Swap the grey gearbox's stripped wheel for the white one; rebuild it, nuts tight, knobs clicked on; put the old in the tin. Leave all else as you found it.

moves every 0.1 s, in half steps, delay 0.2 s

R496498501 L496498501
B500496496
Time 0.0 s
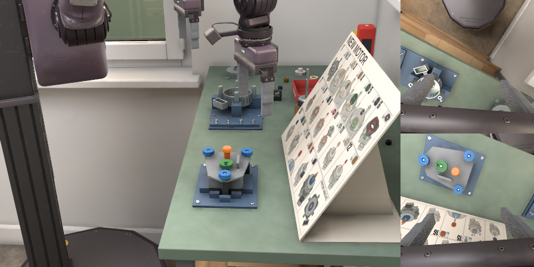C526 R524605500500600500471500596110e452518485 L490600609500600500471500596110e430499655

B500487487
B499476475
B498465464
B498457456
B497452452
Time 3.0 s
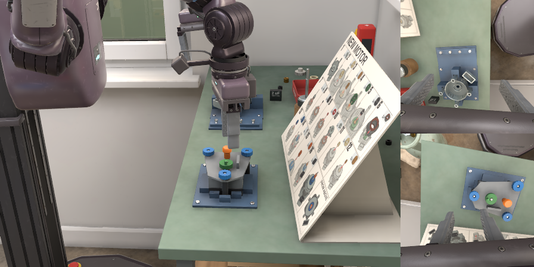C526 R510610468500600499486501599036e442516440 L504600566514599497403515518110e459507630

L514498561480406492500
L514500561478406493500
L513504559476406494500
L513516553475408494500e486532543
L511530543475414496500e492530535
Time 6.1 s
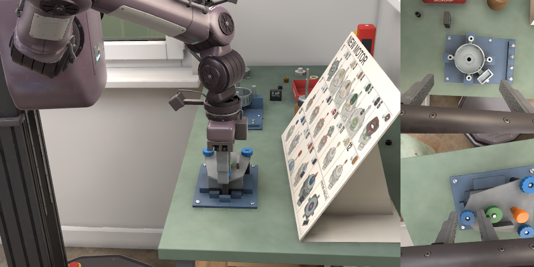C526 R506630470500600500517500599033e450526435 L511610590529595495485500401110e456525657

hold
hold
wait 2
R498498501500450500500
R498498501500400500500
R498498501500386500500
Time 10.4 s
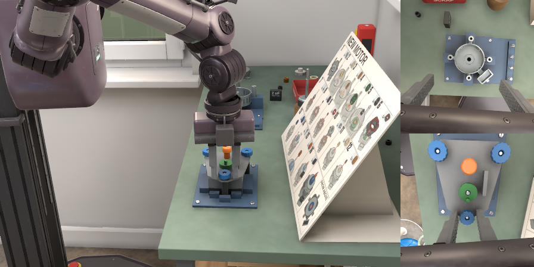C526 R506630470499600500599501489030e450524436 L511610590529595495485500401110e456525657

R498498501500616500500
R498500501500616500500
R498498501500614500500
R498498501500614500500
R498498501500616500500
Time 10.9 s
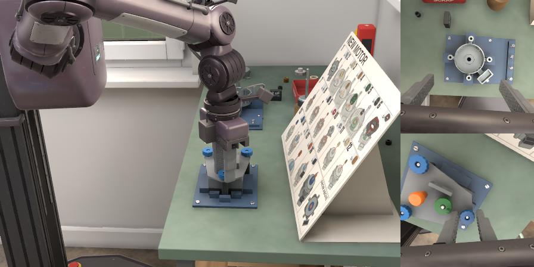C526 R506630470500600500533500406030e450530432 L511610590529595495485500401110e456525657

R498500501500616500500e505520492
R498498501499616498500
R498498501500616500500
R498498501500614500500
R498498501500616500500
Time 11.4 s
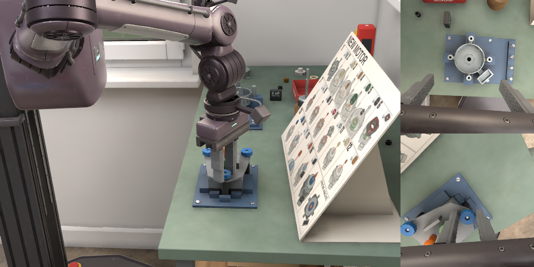C526 R506630470500600500430500429030e450535430 L511610590529595495485500401110e456525657

R496500501500616500500e506498504
R498498501500616500500
R498498501500616500500
R498498501500616500500e505498502
R498498501500614500500
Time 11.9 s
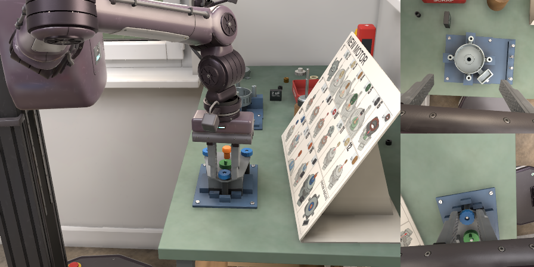C526 R506630470500600500405500532030e450536429 L511610590529595495485500401110e456525657

R498498501500614500500
R498500501500616500500
R498500501500608500470
R498498501500566500500
R498498501500522500500
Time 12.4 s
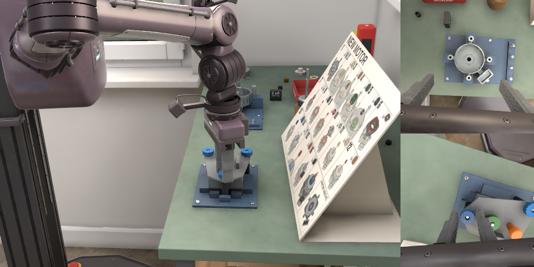C526 R506630470500600500487500599030e450537429 L511610590529595495485500401110e456525657

hold
hold
R496498501
R496498501500492500500
R496498501500450500500
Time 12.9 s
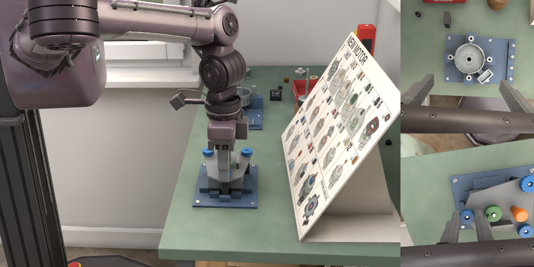C526 R507630470500600500516500599024e450538428 L511610591529595495485500401110e456525657

R496498501500406500500
R498498501500388500500
R498498501500384500500
R498498501500384500500
R498498501500386500500e503488508
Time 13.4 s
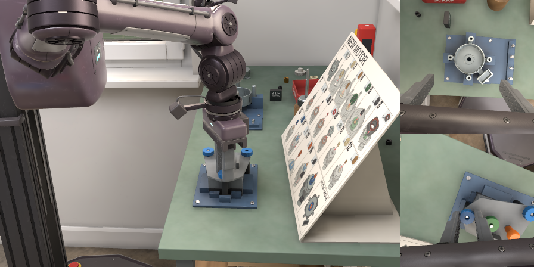C526 R507630470500600500458500591024e450535429 L511610590529595495485500401110e456525657

R498498501500386500500
R497498499500384500500
R497498499500384500500
R498498501500384500500
R498498501500384500500
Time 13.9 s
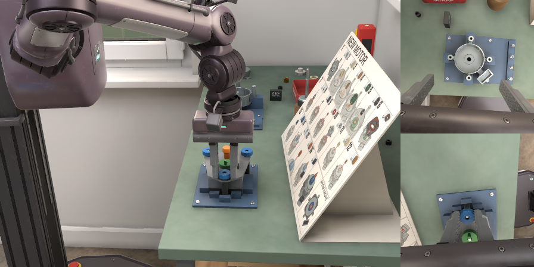C526 R506630471500600500400500502023e450531431 L511610590529595495485500401110e456525657

R497498499500384500500e505486513
R498498501499384498500
R498498501499384498500
R498498501500384500500
R498498501500384500500
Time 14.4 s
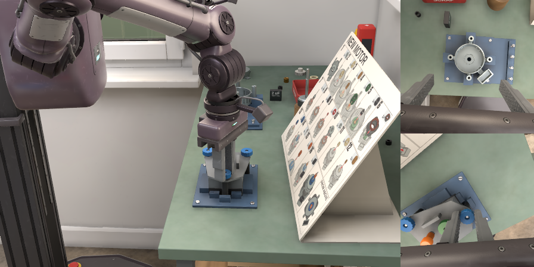C526 R506630471500600500454500411024e449526435 L511610591529595495485500401110e456525657

R498498501500384500500
R498498501500384500500e504496505
R498498501500386500500e504502500
R498498501500386500500e504502500
R498498501500384500500e504502500
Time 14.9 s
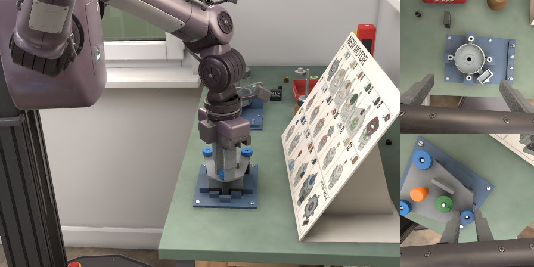C526 R507630470500600500560500420023e450522438 L511610591529595495485500401110e456525657

R496498501500384500500e503498503
R496498501500384500500e504500500
R496498501500392500510
R498498501500434500506
R498498501500478500500
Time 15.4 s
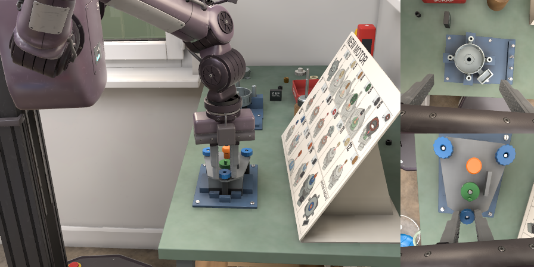C526 R506630470500600500598500519023e450522438 L511610590529595495485500401110e456525657

hold
hold
hold
hold
hold
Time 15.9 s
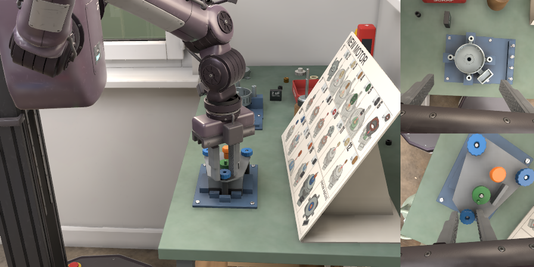C526 R506630470500600500588500547029e450520439 L511610591529595495485500401110e456525657

hold
R498498501499550498500
R498498501499598498500
R496500501500614500500e504526482
R498500501500616500500
R498498501500616500500
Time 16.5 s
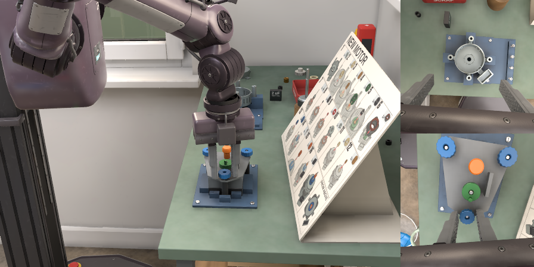C526 R506629471500600500600500500029e449522438 L511610591529595495485500401110e456525657

R498498501500616500500
R498500501500614500500
R498498501499614498500
R498498501499616498500e504522488
R498498501500616500500
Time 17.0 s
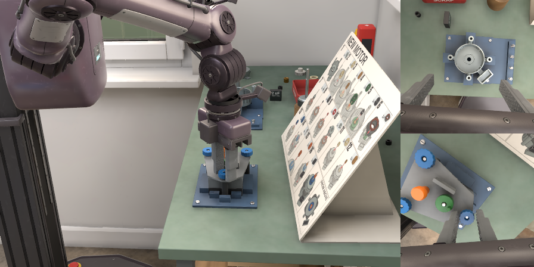C526 R507630470500600500544500410029e450528434 L511610590529595495485500401110e456525657

R498500501500616500500
R498498501500616500500
R496498501500616500500
R498498501499614498500
R498498501499614498500e504518492
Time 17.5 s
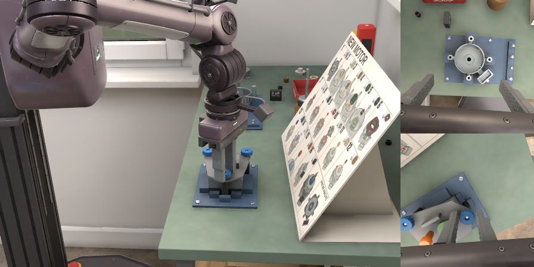C526 R507630470500600500438500422029e450533431 L511610590529595495485500401110e456525657

R498498501500616500500
R498500501500616500500e506496504
R498500501500616500500
R496498501500616500500
R498498501500616500500e503498503
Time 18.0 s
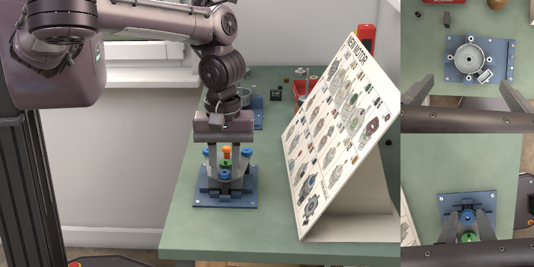C526 R507630470500600500402500521029e450536429 L511610590529595495485500401110e456525657

R498498501500616500500e501492504
R498498501500614500500
R498498501500614500500
R498498501500608500470
R498498501500566500500
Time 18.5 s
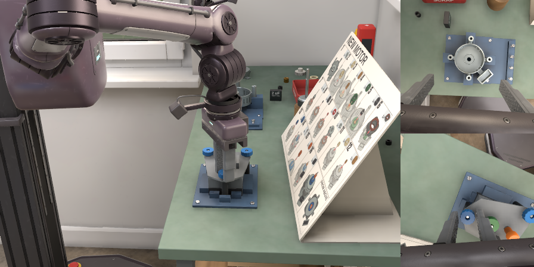C526 R506630470500600500475500597029e450536429 L511610590529595495485500401110e456525657

R496500501500522500500
hold
R498498501
hold
R498498501499492498500
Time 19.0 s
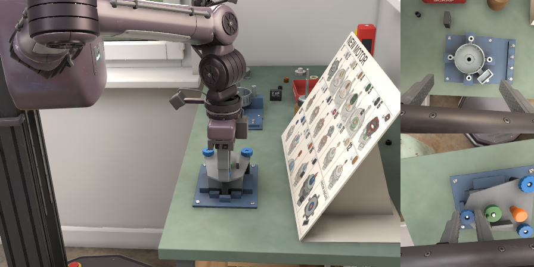C526 R507630470499600500516500599023e450537429 L511610590529595495485500401110e456525657

R498498501499450498500
R498498501500406500500
R498498501500388500500
R498498501500386500500e502490506
R498498501500384500500
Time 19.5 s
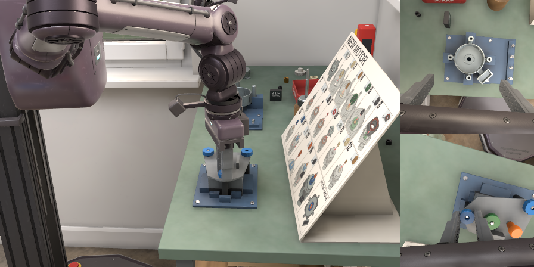C526 R507630470500600500468500595023e450535429 L511610590529595495485500401110e456525657

R498498501500384500500
R498498501500384500500
R498498501500384500500
R498498501500384500500
R498498501500384500500e503486509
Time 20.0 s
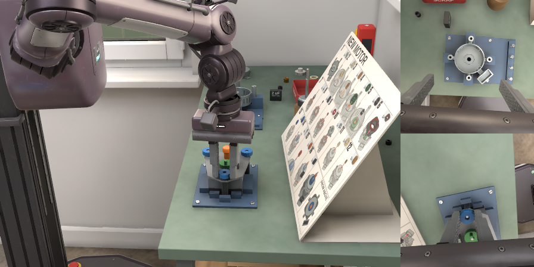C526 R506630471500600500401500513023e450532431 L511610590529595495485500401110e456525657

R498498501500386500500
R498498501500384500500
R498498501500384500500
R498498501500384500500
R498498501500384500500
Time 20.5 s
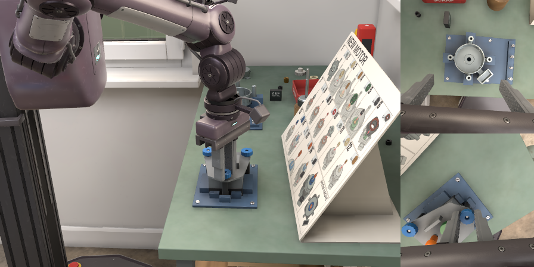C526 R507630471500600500445500417023e449527434 L511610590529595495485500401110e456525657

R498498501500384500500
R496498501500386500500e503486514
R496498501499384498500e503502501
R497498499500384500500
R498498501500384500500e506502500
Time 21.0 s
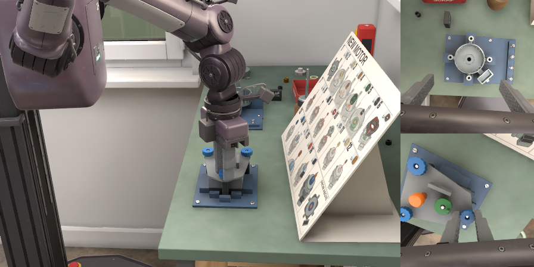C526 R507629471500600500550500414023e449521438 L511610591529595495485500401110e456525657

R498498501499384498500
R498498501500384500500e505502502
R498498501500384500500e504504500
R498498501500394500510
R498498501500434500506
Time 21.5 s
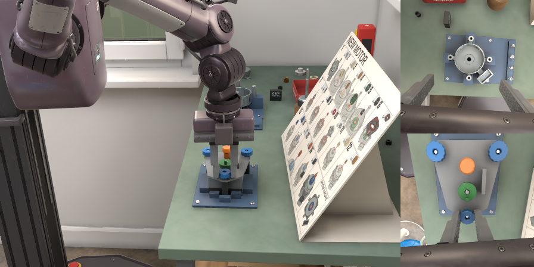C526 R507629470500600500600500508023e449521438 L511610591529595495485500401110e456525657

hold
hold
R497498499499500498500
hold
hold
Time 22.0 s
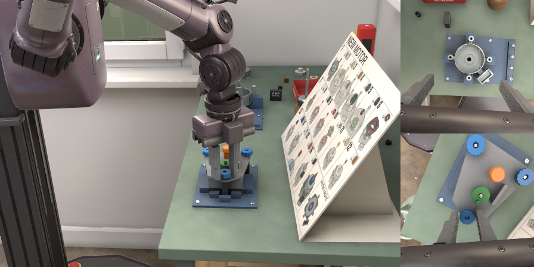C526 R507629470500600500589500546029e450520440 L511610591529595495485500401110e456525657

hold
hold
R498500501500550500500
R498500501500600500500
R498498501500614500500e506526481
R498498501500614500500
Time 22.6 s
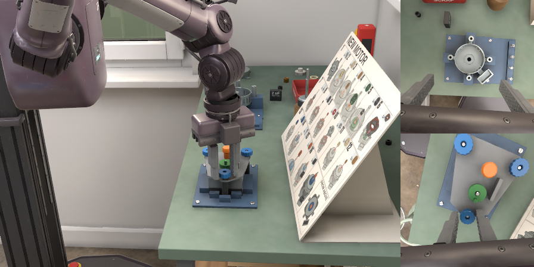C526 R506629470500600500598500521029e449521439 L511610591529595495485500401110e456525657

R498500501500616500500
R498498501500616500500
R496498501500616500500
R498498501499616498500
R498498501499614498500
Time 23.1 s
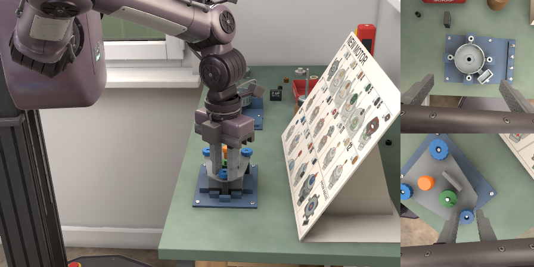C526 R507629470499600500562500422029e450527434 L511610590529595495485500401110e456525657

R498498501500614500500e505522490
R496500501500616500500
R498500501500616500500
R498498501500616500500
R498498501500616500500
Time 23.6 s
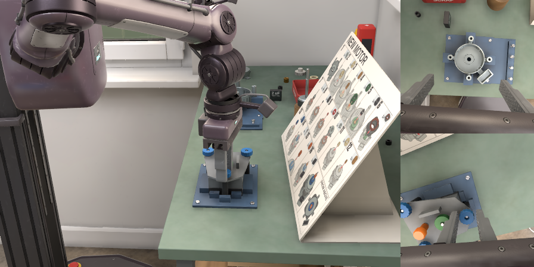C526 R506629470500600500457500410029e450532431 L511610590529595495485500401110e456525657

R498498501500616500500
R498498501500616500500
R498498501500616500500
R498500501500616500500e506498504
R498498501500616500500
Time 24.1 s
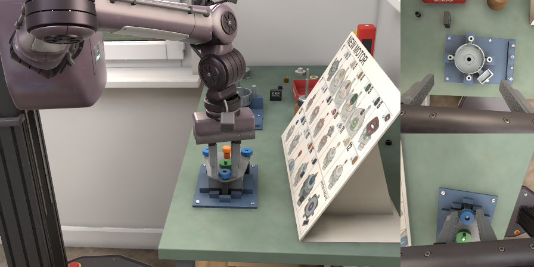C526 R507629470500600500400500499029e450535429 L511610590529595495485500401110e456525657

R496498501500614500500
R496500501500616500500e507494506
R498498501500616500500
R498496501500616500500
R498500501500608500471
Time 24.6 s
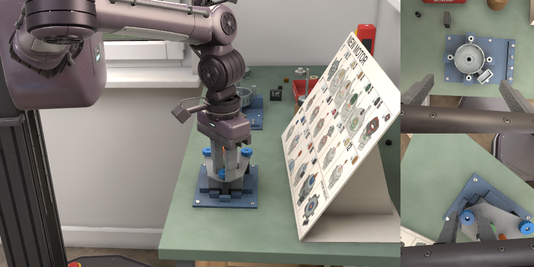C526 R506629470500600500455500589029e450535429 L511610590529595495485500401110e456525657

R498500501500566500500
R498498501500522500500
hold
hold
hold
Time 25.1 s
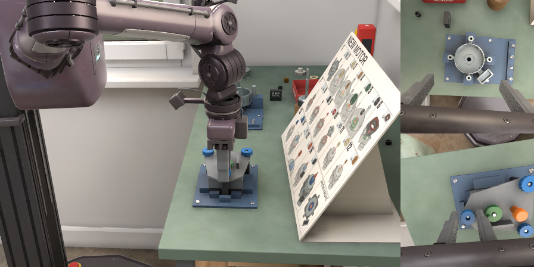C526 R506629470500600500517500599028e450537429 L511610590529595495485500401110e456525657

R498498501500492500500
R498498501500450500500
R498498501500406500500
R498498501500388500500e502492506
R498498501500384500500
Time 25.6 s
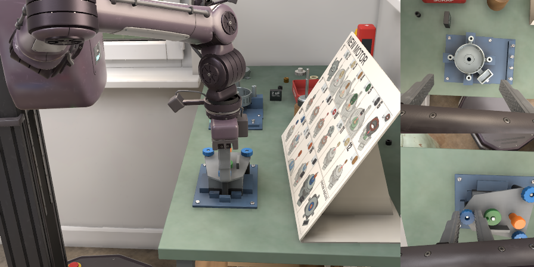C526 R506629470500600500490500599024e450536429 L511610590529595495485500401110e456525657

R498498501500384500500
R498498501500384500500
R498498501500384500500
R498498501500384500500
R498498501500384500500e503486509
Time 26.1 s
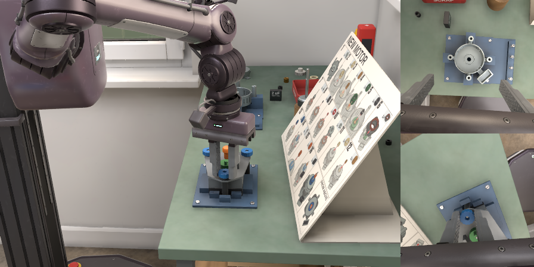C526 R507629470500600500406500535024e450532431 L511610590529595495485500401110e456525657

R496498501500384500500
R496498501500384500500
R496498501500386500500
R498498501500386500500
R498498501500384500500
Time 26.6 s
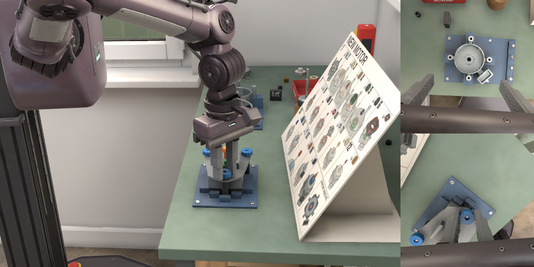C526 R507629470500600500428500431024e449528434 L511610590529595495485500401110e456525657

R498498501500384500500
R498498501500384500500e506482517
R498498501500384500500
R498498501499384498500e504498505
R498498501499384498500e504504499
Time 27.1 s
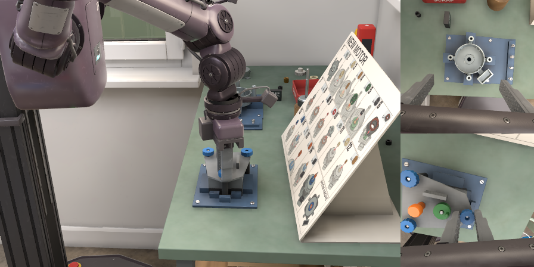C526 R507629470500600500530500405024e449522438 L511610591529595495485500401110e456525657

R498498501500384500500e506506498
R497498499498384501500
R498498501500386500500e504504500
R498498501500384500500
R497498499500392500510e503490509
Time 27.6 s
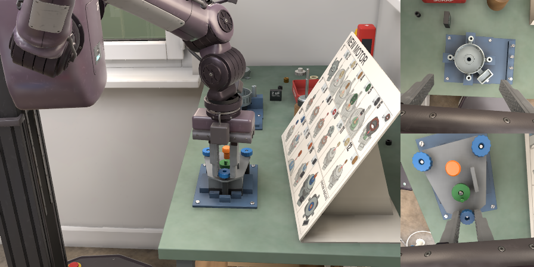C526 R507629470500600500599500486024e450521439 L511610590529595495485500401110e456525657

R497498499500434500506
hold
R498498501
hold
hold
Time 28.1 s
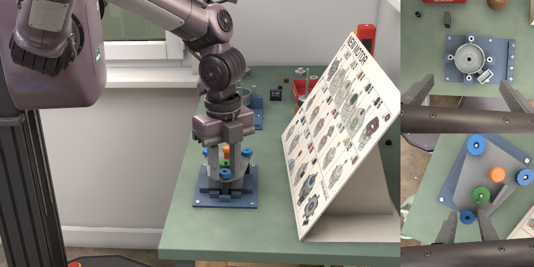C526 R506629470500600500589500547034e449520440 L511610591529595495485500401110e456525657

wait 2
R498498501499548498500
R498498501499598498500
R498500501500614500500
R498500501500616500500
R496498501500616500500
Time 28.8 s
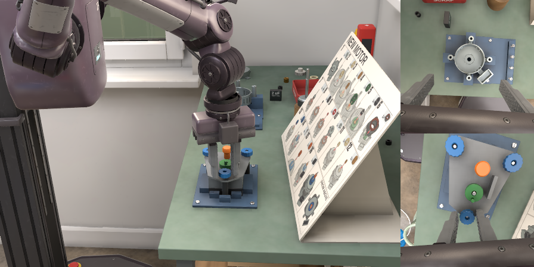C526 R507629470500600500599500511030e449522438 L511610591529595495485500401110e456525657

R498498501500616500500
R498498501500616500500e503524484
R498500501499616498500
R498498501499616498500
R496498501500614500500
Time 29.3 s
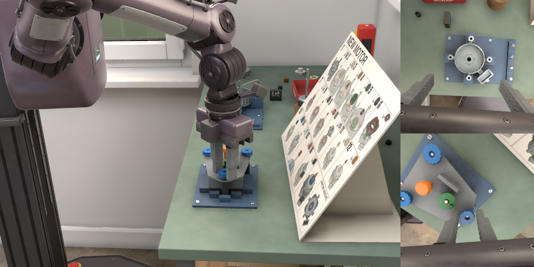C526 R507629471499600500553500415030e450528434 L511610591529595495485500401110e456525657

R498498501500614500500
R498498501500616500500
R498500501500616500500e505520492
R498500501500616500500
R498498501500616500500
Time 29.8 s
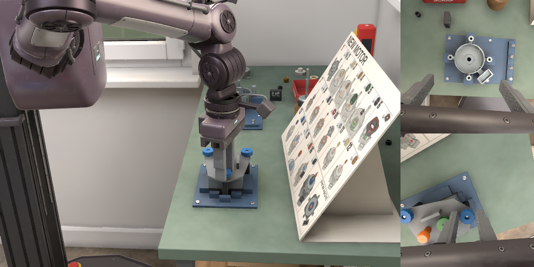C526 R507629471500600500448500415030e449532431 L511610590529595495485500401110e456525657

R498498501500616500500
R498498501500614500500e506496504
R498498501500614500500
R498498501500616500500
R496500501500616500500
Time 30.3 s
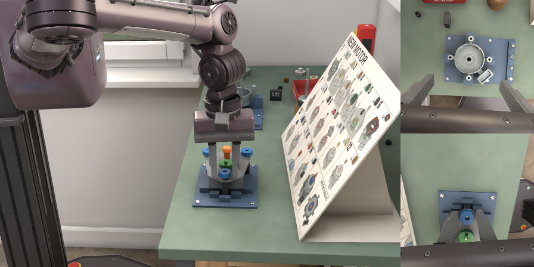C526 R507629470500600500400500510030e450535429 L511610590529595495485500401110e456525657

R498498501500616500500e505492507
R498498501500616500500
R498498501500616500500
R496500501500606500470
R498498501500566500500
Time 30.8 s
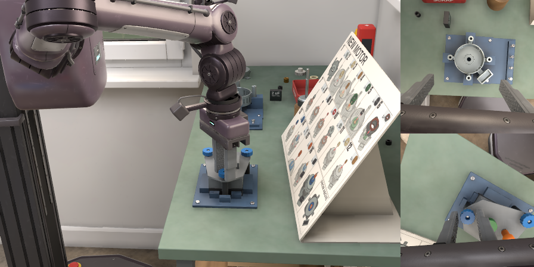C526 R507629470500600500465500594030e450535429 L511610590529595495485500401110e456525657

R498498501
hold
R498498501500500500500
hold
R498498501500492500500
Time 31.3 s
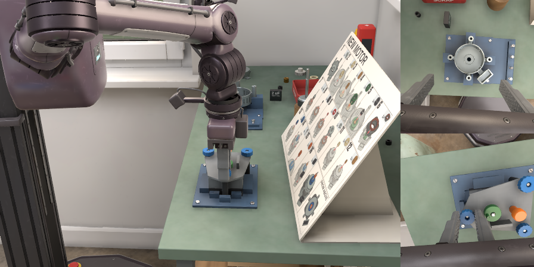C526 R507629470500600500516500599024e450536429 L511610590529595495485500401110e456525657

R498498501500450500500
R498498501500406500500
R498498501500388500500e502490506
R498498501500384500500
R498498501500384500500
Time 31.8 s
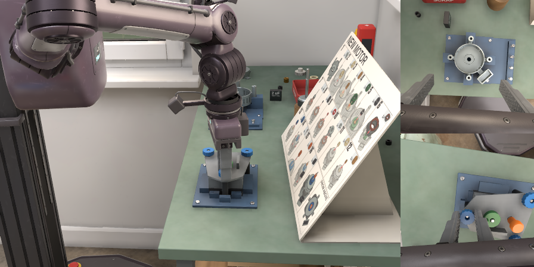C526 R507629470500600500479500598024e450535430 L511610590529595495485500401110e456525657

R498498501500384500500
R496498501500386500500
R496498501500386500500
R498498501500384500500e503486509
R498498501500384500500
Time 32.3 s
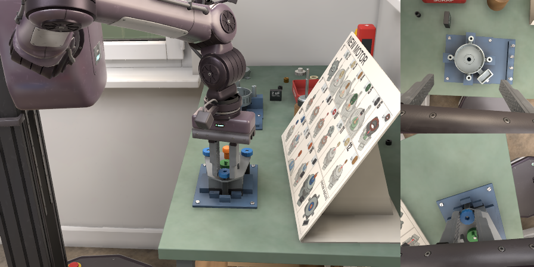C526 R507629470500600500403500525024e449531432 L511610590529595495485500401110e456525657

R498498501500384500500
R498498501500384500500
R498498501500384500500
R498498501500384500500
R496498501500384500500
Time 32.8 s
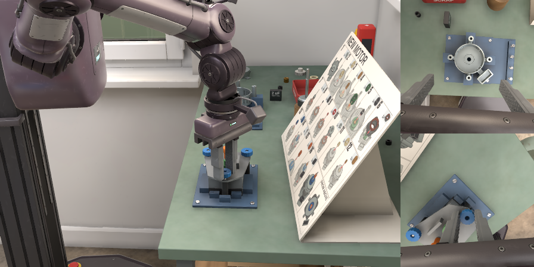C526 R507629470500600500436500423024e449526435 L511610590529595495485500401110e456525657

R496498501500384500500
R498498501500384500500e505492509
R498498501500384500500e504504499
R498498501500384500500
R498498501500386500500e504502500
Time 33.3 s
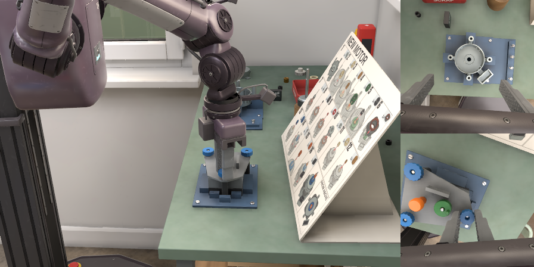C526 R507629471500600500541500409024e449521439 L511610591529595495485500401110e456525657

R498498501500386500500
R497500499500384500500e504504499
R498498501500384500500
R498496501500392500500e504490511
R498488501500434500500
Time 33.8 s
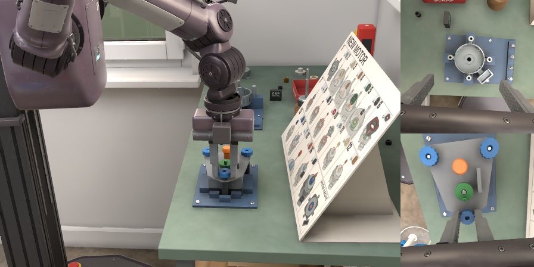C526 R506629471500600500600500497024e449521438 L511610591529595495485500401110e456525657

R498482501500478500500
R497486499
hold
hold
hold
